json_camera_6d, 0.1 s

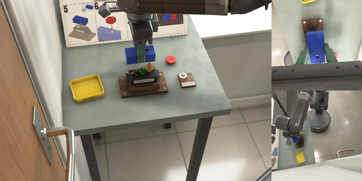R 12 -105 905, 2 66 75, -15 -74 65, 37. Camera 739, -2 -66 -75
{"arm": {"position": [0.012, -0.105, 0.905], "rotation": [-0.988, 0.125, -0.087, -0.151, -0.744, 0.651], "gripper": 0.037}}

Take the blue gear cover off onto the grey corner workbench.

{"arm": {"position": [-0.013, -0.126, 0.935], "rotation": [-0.988, 0.126, -0.086, -0.151, -0.742, 0.653], "gripper": 0.026}}
